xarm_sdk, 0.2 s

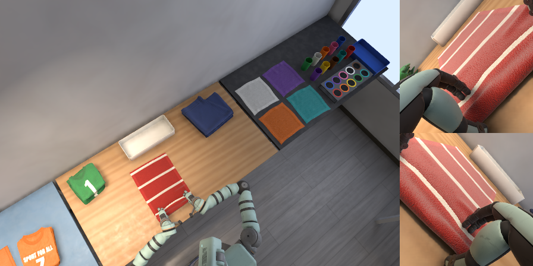R 564 -102 798, 7 3 -100, 100 1 7, 49, tips 13 9 105, 18 70 106, 3 71 105. L 576 80 799, 7 -3 -100, -99 10 -7, 50, tips 13 -8 105, 18 -70 105, 3 -71 105. Base. Camera 318 119 2662, 28 -28 -92, -61 -79 5
right.set_servo_cartesian([563.7, -102.1, 798.2, 175.7, -1.9, 90.8])
right.set_gripper_position(521)
right.move_thumb(13.0, 8.6, 104.6)
right.move_index(17.8, 70.4, 105.7)
right.move_middle(3.5, 70.7, 105.1)
left.set_servo_cartesian([575.7, 80.2, 799.2, -175.7, -1.4, -95.9])
left.set_gripper_position(525)
left.move_thumb(12.6, -8.2, 104.7)
left.move_index(17.9, -70.1, 105.2)
left.move_middle(3.3, -71.0, 105.1)
base.move(0.0, 0.0, 0.0)

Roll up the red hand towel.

right.set_servo_cartesian([563.8, -102.0, 795.5, 175.7, -1.9, 90.8])
right.set_gripper_position(522)
right.move_thumb(13.1, 8.2, 104.6)
right.move_index(17.8, 70.2, 105.7)
right.move_middle(3.4, 70.8, 105.4)
left.set_servo_cartesian([575.7, 79.4, 797.5, -175.7, -1.4, -95.9])
left.move_thumb(12.7, -7.8, 104.7)
left.move_index(17.8, -70.3, 105.2)
left.move_middle(3.3, -71.1, 105.0)
base.move(0.1, 0.0, 0.0)
